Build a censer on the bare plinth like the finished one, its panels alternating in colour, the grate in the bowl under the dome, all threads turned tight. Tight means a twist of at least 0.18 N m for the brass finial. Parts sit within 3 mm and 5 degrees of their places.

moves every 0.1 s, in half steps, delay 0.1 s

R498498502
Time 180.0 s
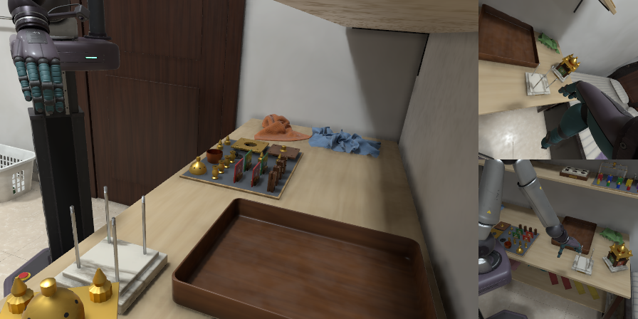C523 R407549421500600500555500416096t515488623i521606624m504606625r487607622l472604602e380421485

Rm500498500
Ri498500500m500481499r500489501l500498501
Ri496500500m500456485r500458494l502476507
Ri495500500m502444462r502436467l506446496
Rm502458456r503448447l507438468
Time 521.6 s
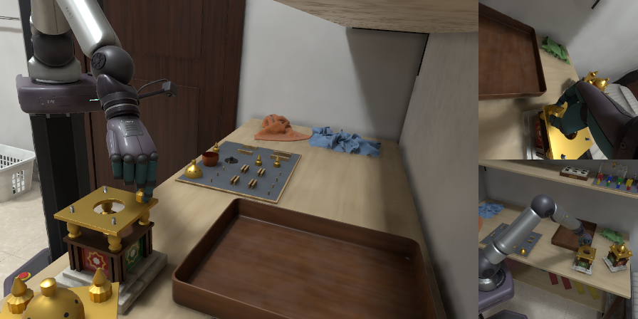C523 R462580388500600499555499416009t516530624i515564625m507545563r490543556l478542550e394474458

Rt500506498i501494498m500500501r500500501l500500501
Rt500496500i500504500m500500502r500499502
Rt499495500i502505500m500500503l500499502
Rt493497500i506503500m500500503r500499502l501499502
Rt488501500i512498500r500500502l501499502
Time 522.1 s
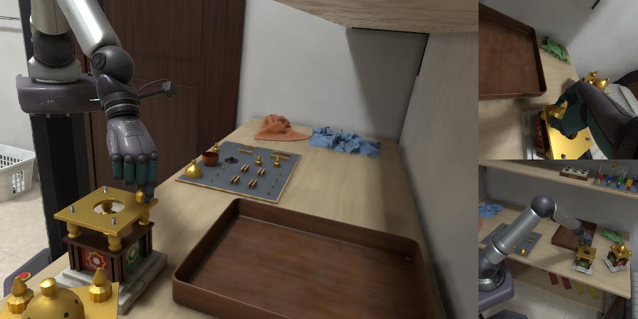C523 R462580388500600499555499416015t514526624i517568625m507545566r490542558l478541552e394474458

Rt485505500i513494500m500500502r500500502
Rt490507500i509493500l500500501
Rt498509500i502492499m500500502r500500501l500500501
Rt507512499i496489498r500500501
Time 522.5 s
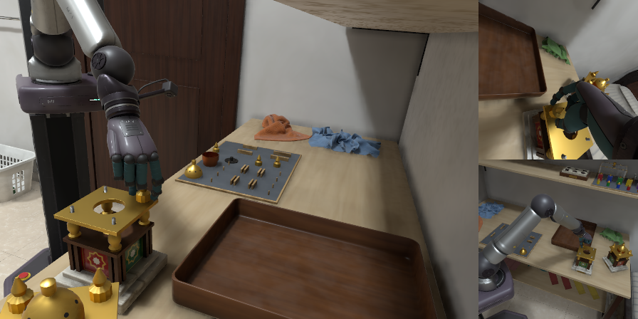C523 R462580388500600499555499416007t500531624i530562625m507545568r490542559l478541554e394474458

Rt510513498i494487496
Rt511508499i495491497r500500501
Ri495492497l501500501
Rt511507499i495492497m500500501
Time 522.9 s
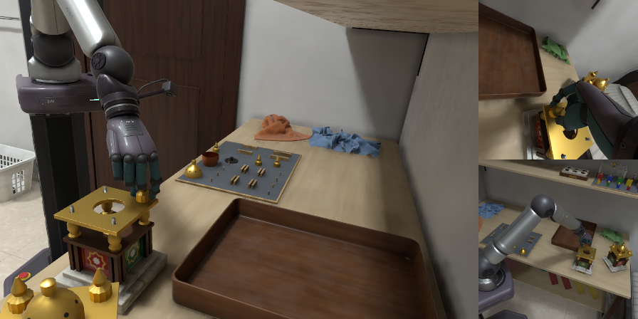C523 R462580388500600499555499416002t504535624i527559625m507545569r490542561l478541555e394474458

Rt511508498i494492497
Rt512509497i494491496
Rt512510496i494491496
Rt511511496i494490496
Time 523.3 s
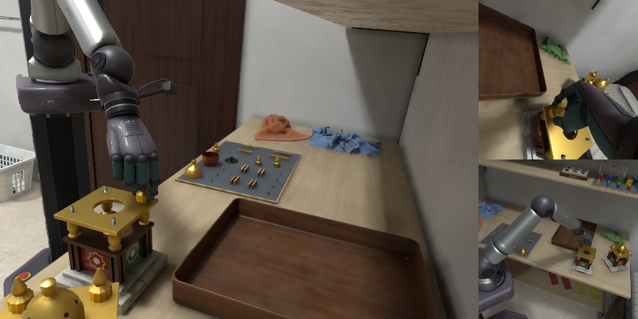C523 R462580388500600499555499416007t509532624i522562625m507545570r490542561l479541555e394474458

Rt510512496r500500501
Rt509513496i497488496
R496498503t504499500i498501500
Rt502496500i498504500
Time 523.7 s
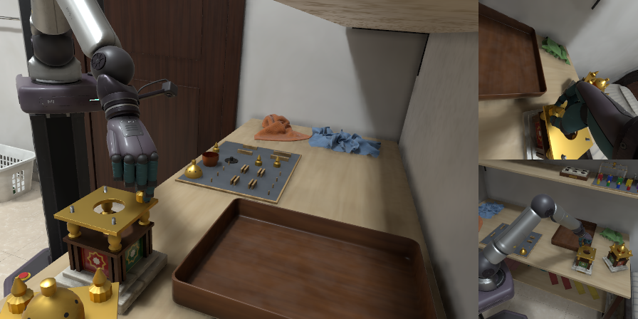C523 R462580388500600499555499416010t515530624i516564625m507545570r490542562l479541555e394474458

Rt501495500i500504500
Rt496497500i504502500
Rt490500500i510499500
Rt485505500i513495500
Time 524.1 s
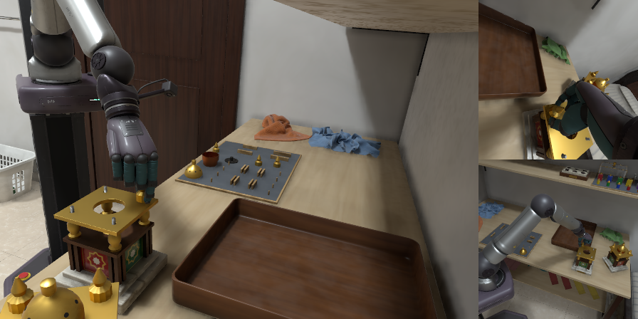C523 R462580388500600499555499416016t514526624i518568626m507545570r490542562l479541555e394474458

Rt487507500i512494500
Rt495508499i505492499
Rt504511499i498490498
Rt509513498i493487496
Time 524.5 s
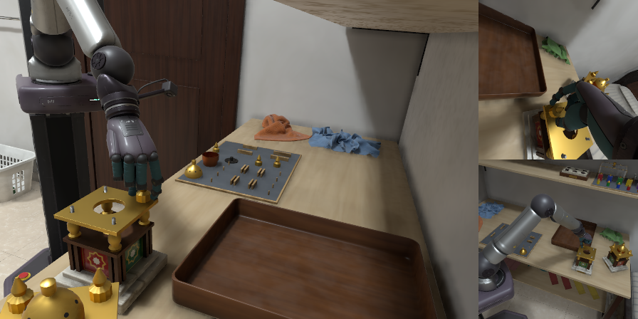C523 R462580388500600499555499416004t501533624i530561625m507545570r490542562l479541555e394474458

Rt511508499i494490497
hold
Rt510508499i495491497
Rt510508498i494491496
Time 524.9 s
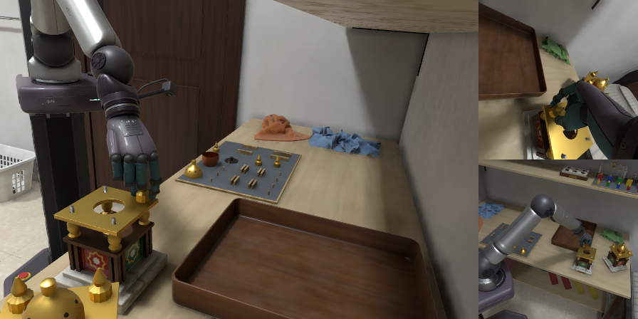C523 R462580388500600499555499416002t504535624i527560625m507545570r490542562l479541555e394474458

Rt511508497i494491496
Rt512509497i494490496
Rt512510496i495489496
Rt511512496i495488496
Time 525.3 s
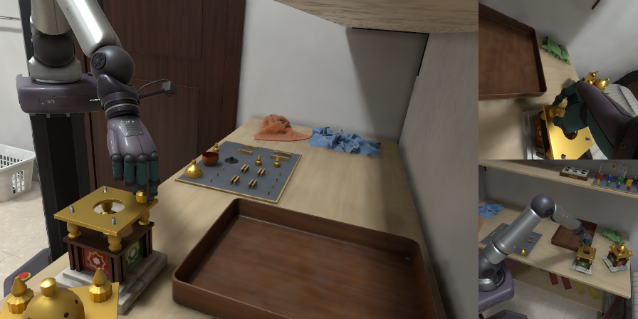C523 R462580388500600499555499416008t510531624i521563626m507545570r490542562l479541555e394474458

Rt510513496
Rt504500500i496500500
Rt502497500i498502500
Rt501495499i499504499
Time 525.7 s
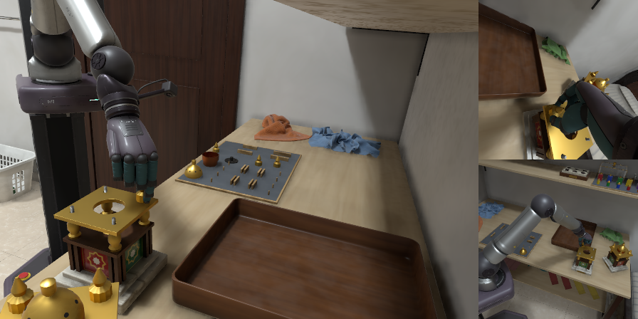C523 R462580388500600499555499416010t515530624i516566626m507545570r490542562l479541555e394474458

Rt498496499i502502499
Rt493499500i508500500
Rt487503500i512497500
Rt486506500i513494500
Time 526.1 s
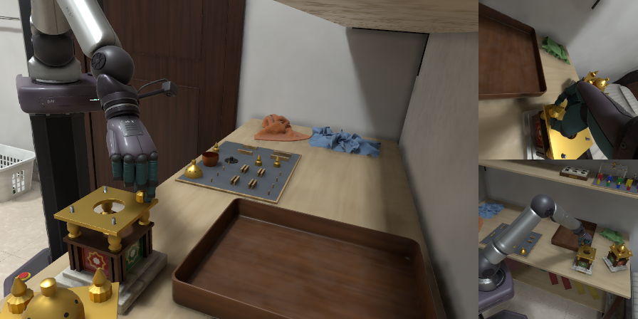C523 R462580388500600499555499416015t512526624i520568625m507545570r490542562l479541555e394474458

Rt491508500i508493499
Rt500510500i501491499
Rt508512499i495488497
Rt510512498i493487497
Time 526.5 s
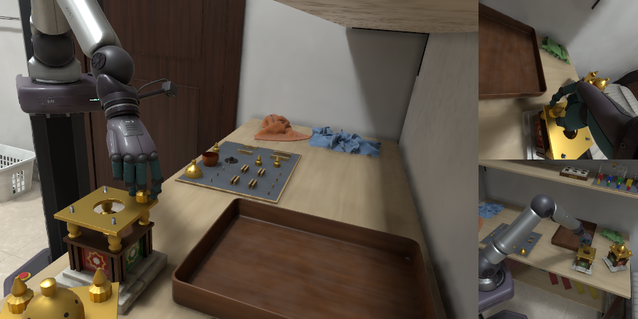C523 R462580388500600499555499416001t502536624i529559625m507545570r490542562l479541555e394474458

Rt510508499i494490497
Rt510507499i494491497
Rt511508498
Rt512508498i495491496
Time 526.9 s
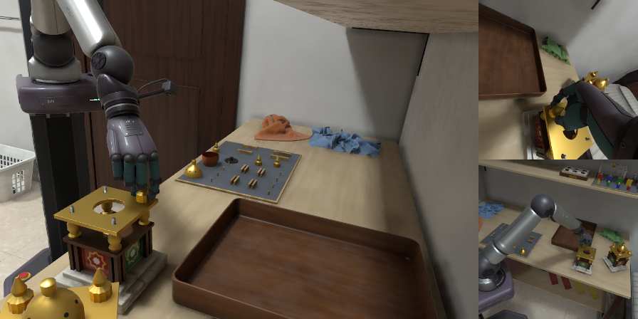C523 R462580388500600499555499416003t504534624i526560626m507545570r490542562l479541555e394474458

Rt512509497i494490496
Rt513510497i494490496
Rt512511496i494489496
hold
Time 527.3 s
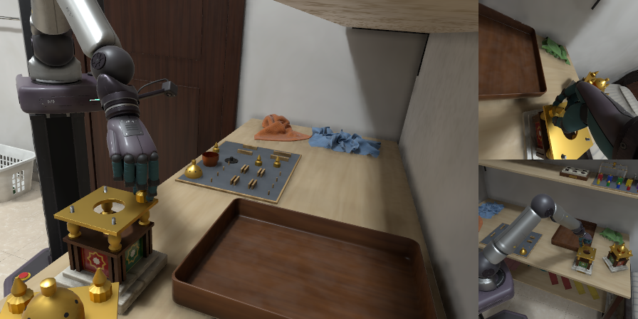C523 R462580388500600499555499416008t510531625i520564626m507545570r490542562l479541555e394474458

Rt509513496i498487496
Rt503498499i498501499
Rt501495499i498503499
Rt499495500i500503500
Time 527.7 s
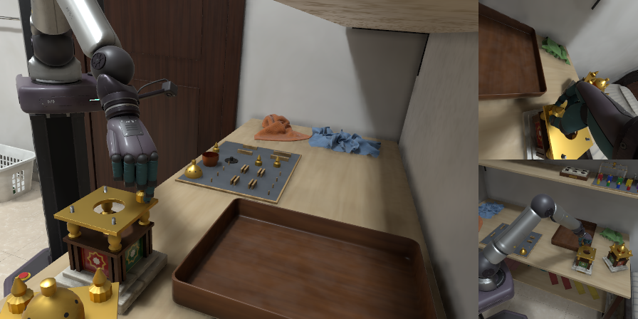C523 R462580388500600499555499416012t517529624i516567625m507545570r490542562l479541555e394474458

Rt494497500i504501500
Rt489501500i511498500
Rt486506500i514495500
Rt489508500i511493500
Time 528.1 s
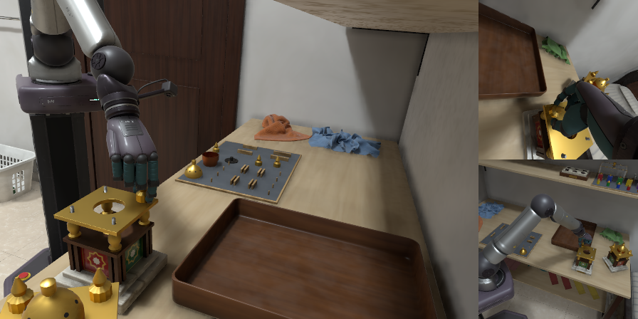C523 R462580388500600499555499416013t506527624i526566625m507545570r490542562l479541555e394474458

Rt496509500i503492499
Rt504511499i496489497
Rt509513498i493487496
Rt511508499i494490497
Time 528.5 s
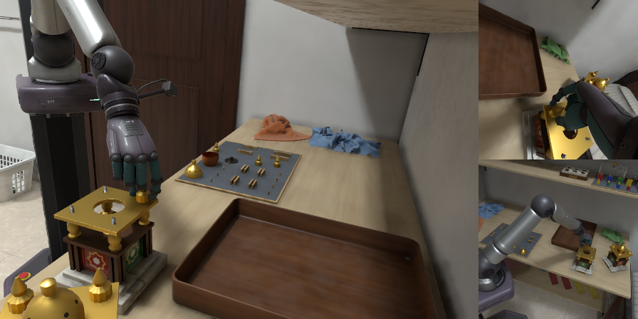C523 R462580388500600499555499416002t502535624i528559625m507545570r490542562l479541555e394474458

hold
Rt511508499i495491497
Rt511508498i494490496
Rt512509497i494490496
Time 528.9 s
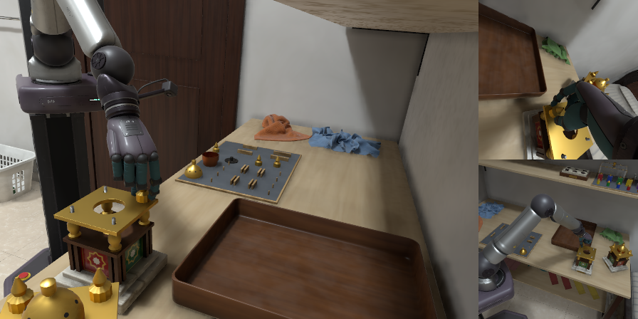C523 R462580388500600499555499416004t505534625i526561626m507545570r490542562l479541555e394474458

Rt512510496i494489495
Rt511512496i495489496
Rt509513496i495488496
hold
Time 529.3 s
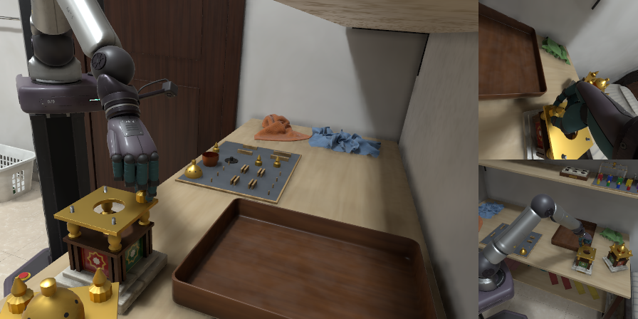C523 R462580388500600499555499416009t514530625i518564626m507545570r490542562l479541555e394474458

Rt502500499i497500499
Rt500496499i499503499
Rt499495500i499504500
Rt496497500i503502500
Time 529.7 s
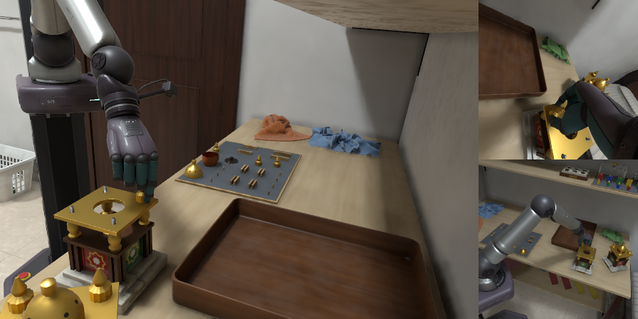C523 R462580388500600499555499416013t517528624i515567625m507545570r490542562l479541555e394474458

Rt491500500i509499500
Rt486504500i513496500
Rt487507500i513494500
Rt493508500i506493500
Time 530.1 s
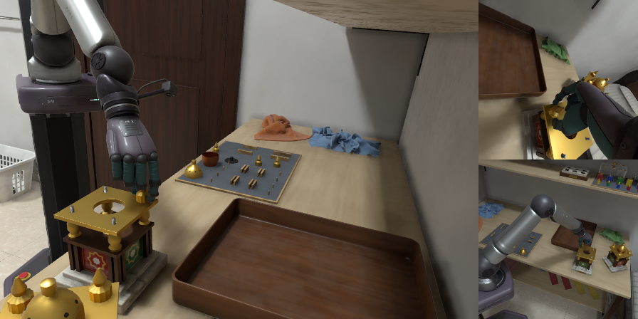C523 R462580388500600499555499416011t503529624i528565625m507545570r490542562l479541555e394474458

Rt502510499i499490498
Rt508512498i494487497
Rt510512498i494488496
Rt511508499i495491497
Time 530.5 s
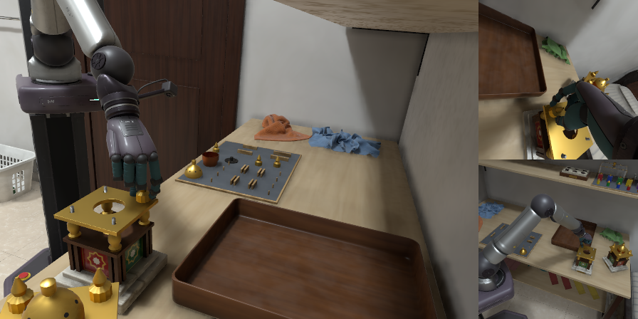C523 R462580388500600499555499416001t502536624i528558625m507545570r490542562l479541555e394474458

Ri495492497
Rt511508498i494492496
Rt511509497i493491496
Rt512509497
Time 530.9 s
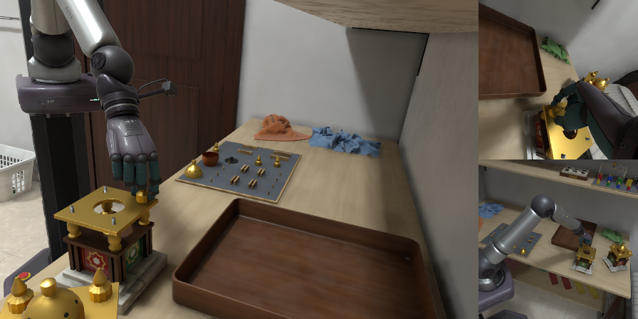C523 R462580388500600499555499416005t507533624i524562625m507545570r490542562l479541555e394474458

Rt511510496i494489496
Rt510512496
Rt509512496i496488496
Rt507513496
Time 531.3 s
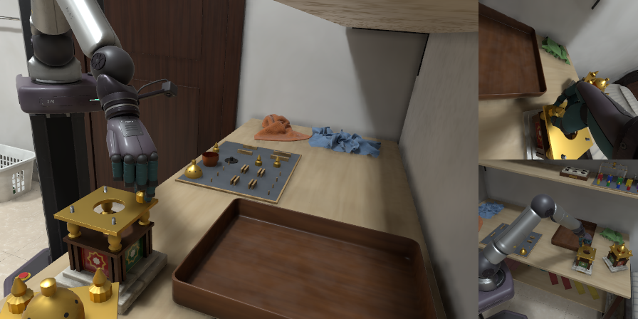C523 R462580388500600499555499416008t513531624i518564625m507545570r490542562l479541555e394474458

Rt502497500i498502500
Rt500495500i499504500
Rt498495500i501504500
Rt493497500i506502500
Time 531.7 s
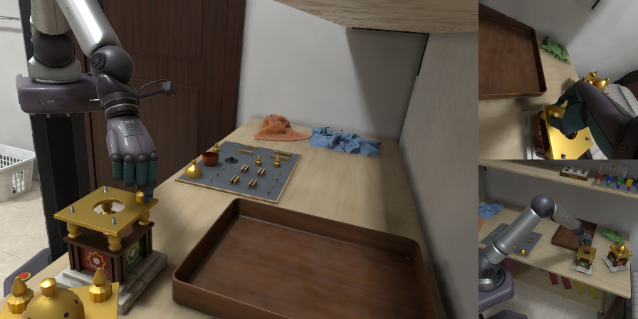C523 R462580388500600499555499416014t516527624i515568625m507545570r490542562l479541555e394474458

Rt488502500i512498500
Rt486506500i514494500
Rt491508500i510493500
Rt498509500i502491499
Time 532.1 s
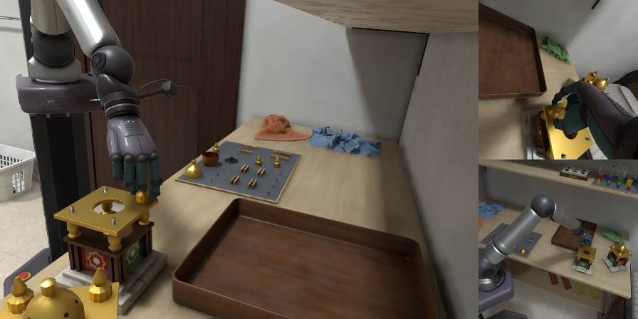C523 R462580388500600499555499416008t501531624i530563626m507545570r490542562l479541555e394474458

Rt506512498i495489497
Rt509513498i493487496
Rt511508499i495491497
Ri495491497
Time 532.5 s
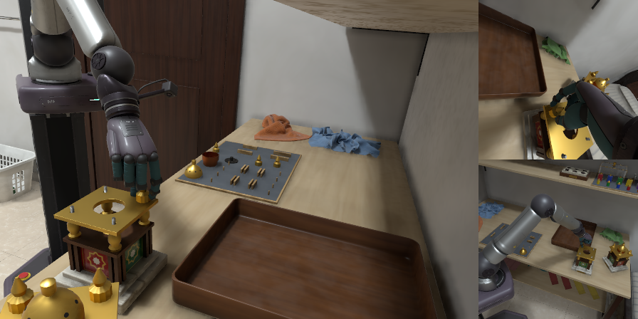C523 R462580388500600499555499416001t503536624i528559625m507545570r490542562l479541555e394474458

Rt511507498
Rt511508497i494491496
Rt512509497i494491496
Rt512510497i494490496
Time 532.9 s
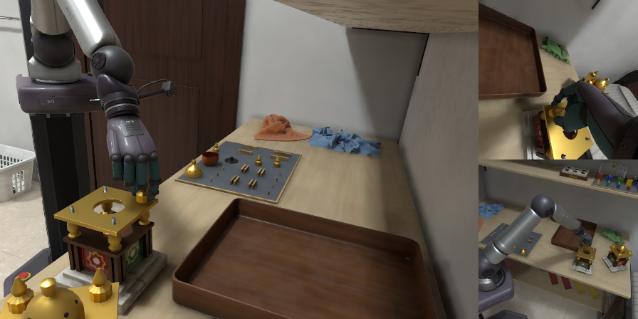C523 R462580388500600499555499416005t506533624i525561626m507545570r490542562l479541555e394474458

Rt511511496i494489496
Rt510512496
Ri497487496
Rt503499500i498500500
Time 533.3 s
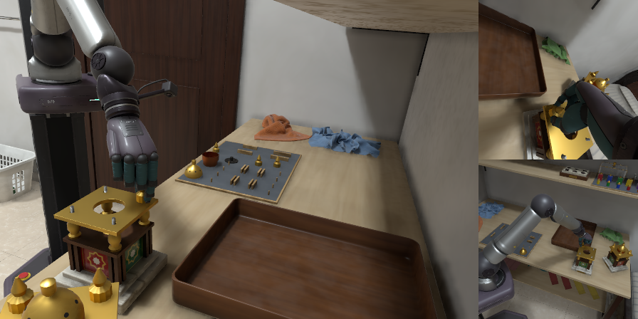C523 R462580388500600499555499416009t514531624i517564626m507545570r490542562l479541555e394474458

Rt502496500i499503500
Rt500495499i500504499
Rt496497499i504502499
Rt490500500i510499500
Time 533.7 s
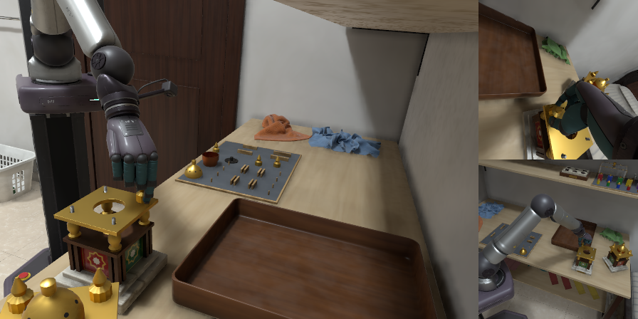C523 R462580388500600499555499416015t516527624i515568625m507545570r490542562l479541555e394474458

Rt486504500i514495500
Rt487507500i512493500
Rt494508500i505492499
Rt503511499i497490498
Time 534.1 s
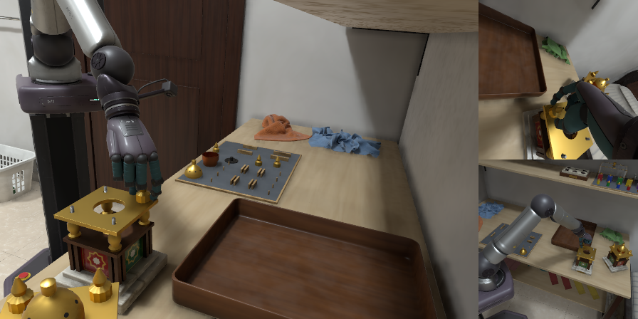C523 R462580388500600499555499416006t501532624i531562625m507545570r490542562l479541555e394474458

Rt509513499i493488497
Rt511509499
hold
Rt511508499i495491497
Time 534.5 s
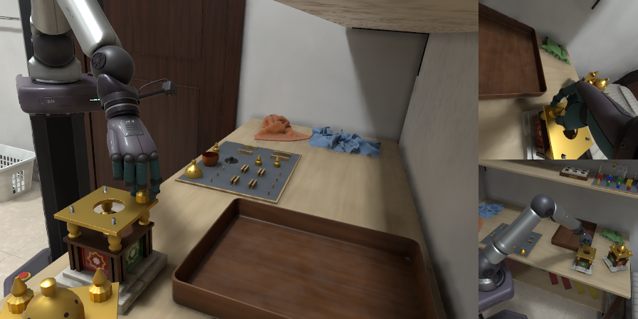C523 R462580388500600499555499416002t503535624i527560625m507545570r490542562l479541555e394474458

Rt511508498i494491496
Rt512508497
Rt512509497i494490496
Rt512510496i494489496
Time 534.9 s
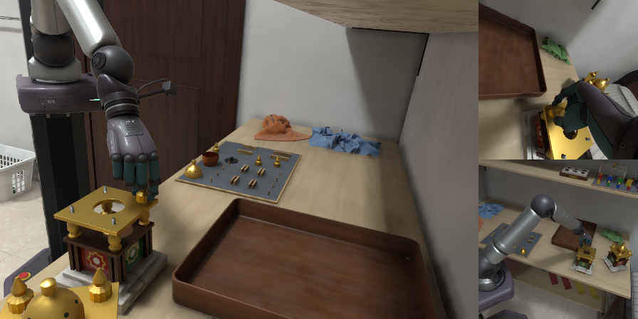C523 R462580388500600499555499416006t507533624i524562626m507545570r490542562l479541555e394474458

Rt511512496
Rt510513496i497487496
Rt504500500i497499500
Rt503497500i498502500
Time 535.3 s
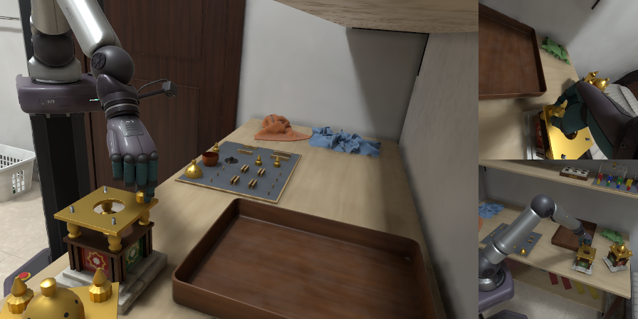C523 R462580388500600499555499416010t515530624i516565626m507545570r490542562l479541555e394474458

Rt501495499i499504499
Rt498496499i502502499
Rt492498500i507500500
Rt487503500i512497500
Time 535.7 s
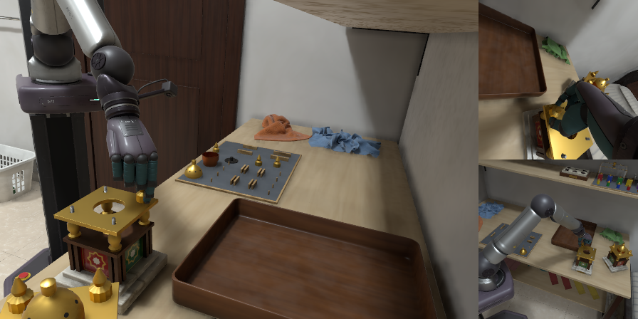C523 R462580388500600499555499416015t515526624i516568625m507545570r490542562l479541555e394474458

Rt486507500i513494500
Rt491508500i508493499
Rt500510500i501491499
Rt507512499i495488497
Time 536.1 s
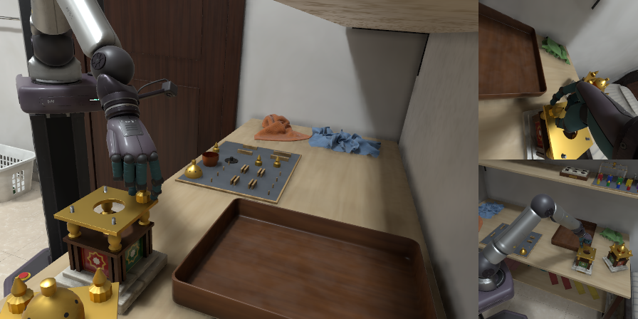C523 R462580388500600499555499416004t501534624i530561625m507545570r490542562l479541555e394474458

Rt510512498i493487497
Rt511508499i495490497
Ri495491497
Rt511508498i495491496
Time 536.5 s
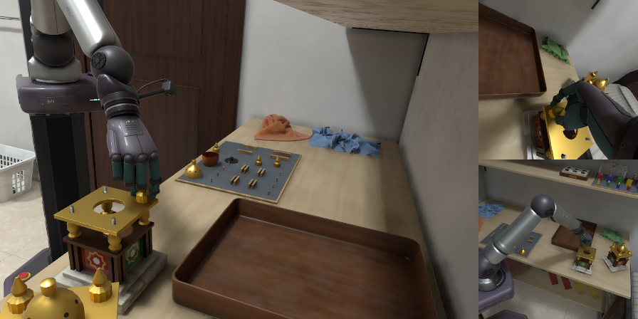C523 R462580388500600499555499416002t504535624i528559626m507545570r490542562l479541555e394474458

Rt512508498i494491496
Rt512509497i493490496
Rt512510497
Rt512511496i495488496
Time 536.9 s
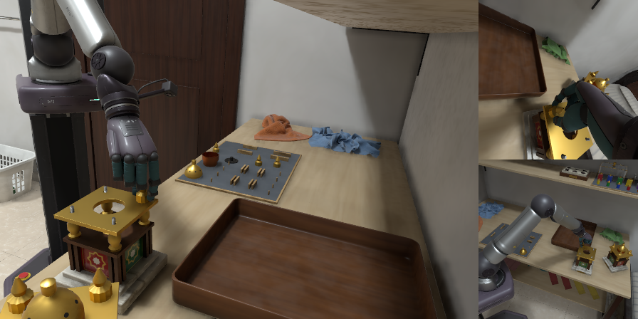C523 R462580388500600499555499416007t508532624i522563626m507545570r490542562l479541555e394474458

Ri496487496
Rt509513496
Rt504498499i497501499
Rt502495499i499504499
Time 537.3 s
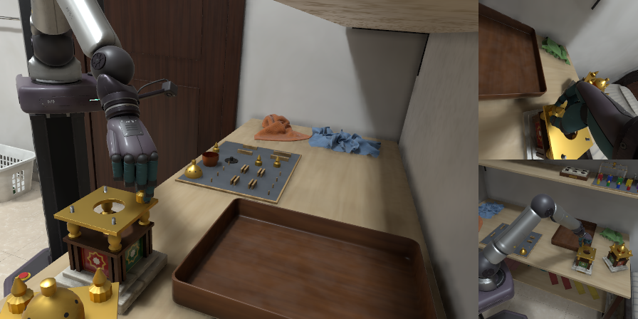C523 R462580388500600499555499416010t516530624i516565626m507545570r490542562l479541555e394474458

Rt500495499
Rt494497500i505501500
Rt489501500i511498500
Rt486506500i514495500
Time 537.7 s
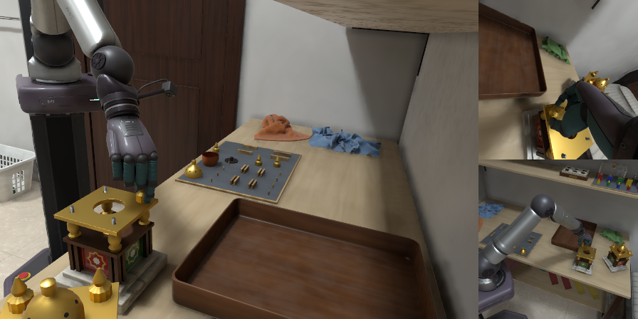C523 R462580388500600499555499416016t513526624i518568625m507545570r490542562l479541555e394474458

Rt489508500i511493499
Rt496509500i503492499
Rt504511499i496489498
Rt509513499i493487497
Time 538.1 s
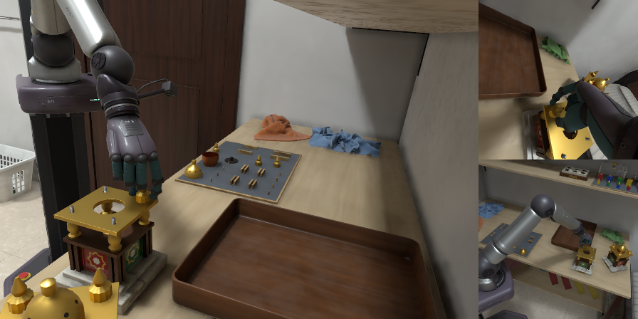C523 R462580388500600499555499416002t502535624i529560625m507545570r490542562l479541555e394474458

Rt511508500i495490498
Rt510508499i495491497
Rt511508498
Rt511508498i494491496
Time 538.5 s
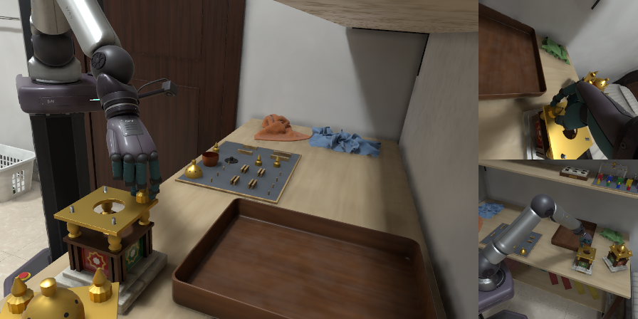C523 R462580388500600499555499416002t504535624i527560626m507545570r490542562l479541555e394474458

Rt512508497i494490496
Rt512509497i493490496
Rt512511496
Rt511512496i495488496
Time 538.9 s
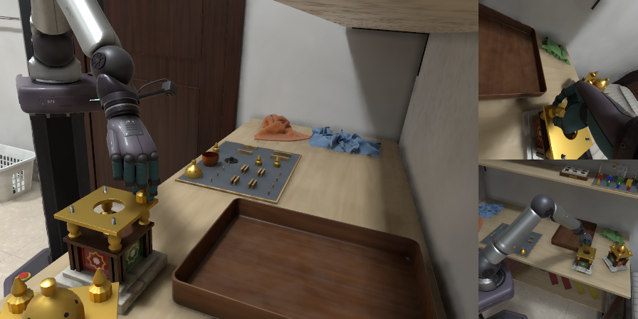C523 R462580388500600499555499416008t509531624i521563626m507545570r490542562l479541555e394474458

Rt510513496
Rt504499500i496500500
Rt502496500i498503500
Rt501495499i499504499
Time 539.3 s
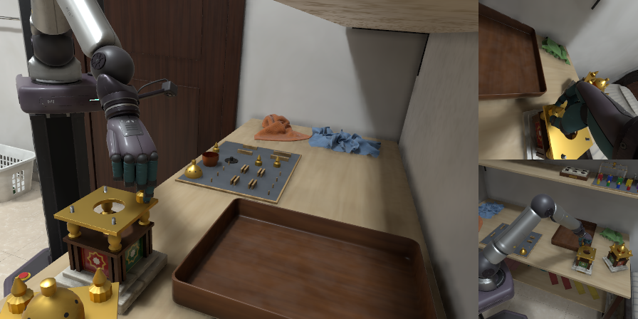C523 R462580388500600499555499416011t516529624i515566626m507545570r490542562l479541555e394474458

Rt497496500i503502499
Rt492499500i509500500
Rt486504500i513496500
Rt487507500i513493500
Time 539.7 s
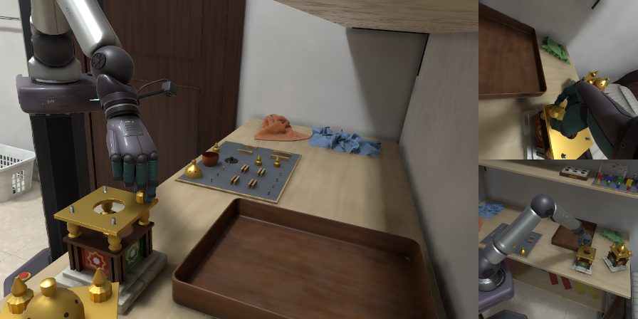C523 R462580388500600499555499416016t511526624i521568626m507545570r490542562l479541555e394474458

Rt493508500i507492499
Rt502510499i499490498
Rt508513499i494488497
Rt509512498i493488497
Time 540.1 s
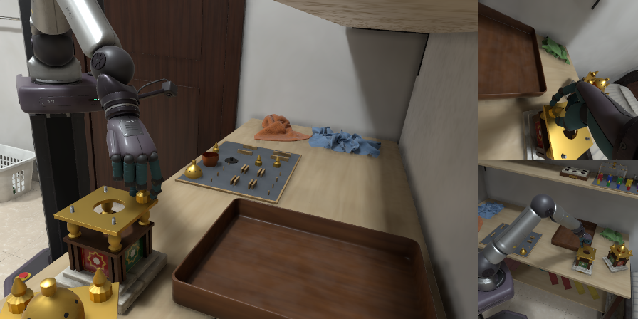C523 R462580388500600499555499416002t502535624i530559625m507545570r490542562l479541555e394474458

Rt510508499i494491497
Rt511508499
Rt511508498i494491496
Rt511508497
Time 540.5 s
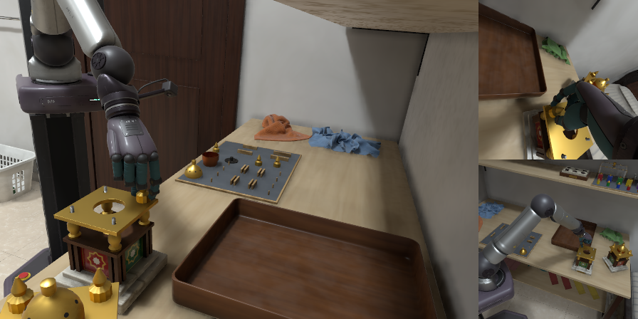C523 R462580388500600499555499416003t504534625i526560625m507545570r490542562l479541555e394474458

Rt512509497i494490496
Rt512510497i494489496
Rt512511496
Rt510513496i496487496
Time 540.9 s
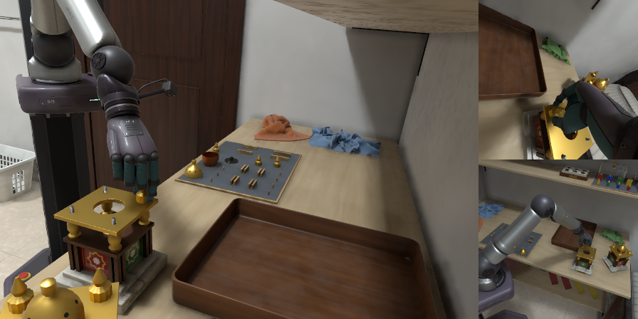C523 R462580388500600499555499416009t512530625i519564626m507545570r490542562l479541555e394474458

hold
Rt501498499i498501499
Rt499495499i499504499
Rt497495500i501503500
